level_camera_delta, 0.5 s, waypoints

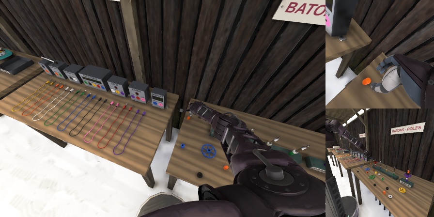R 188 728 530, 0 100 1, 19 -1 98, 35, tips 12 15 104, 20 63 106, 5 63 105, -8 34 55, -18 33 50. Base. Camera 801, 0 79 62, 100 0 0

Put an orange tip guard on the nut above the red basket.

R500500500500500500499t500500500i500501500m500500500r500500500l500500500 B500500500
